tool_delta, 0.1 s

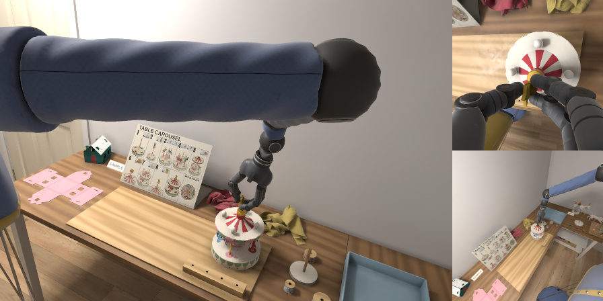R 118 635 879, -22 97 13, 85 26 -46, 7, tips 0 -16 175, 15 13 178, -15 13 177. Base. Camera 1645, 4 45 89, 100 -10 0

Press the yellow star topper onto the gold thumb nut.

R506501503500500500493t500505498i500495498m500497499 B500500500
